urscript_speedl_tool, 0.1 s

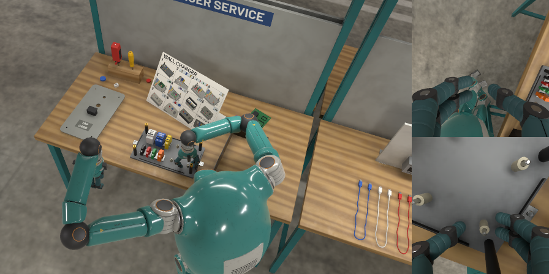R 41 1708 1038, 2 100 1, 98 -2 21, 41, tips 0 -29 145, 12 29 146, -12 29 146. L -309 1422 778, 0 100 1, 12 -1 99, 21, tips 0 19 146, 12 -19 146, -12 -18 147. Base. Camera 1737, 6 81 58, 100 -8 0

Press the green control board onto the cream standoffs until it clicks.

speedl(in_tool([0.000, 0.001, -0.070, 0.00, 0.00, 0.00]), a=5) # right
rq_move(171) # right
set_thumb([0.000, 0.000, 0.000]) # right
set_index([0.000, 0.000, 0.000]) # right
set_middle([0.000, 0.000, 0.000]) # right
speedl(in_tool([0.000, 0.000, 0.000, 0.00, 0.00, 0.00]), a=5) # left
rq_move(214) # left
set_thumb([0.000, 0.000, 0.000]) # left
set_index([0.000, 0.000, 0.000]) # left
set_middle([0.000, 0.000, 0.000]) # left
set_base([0.000, 0.000, 0.00])
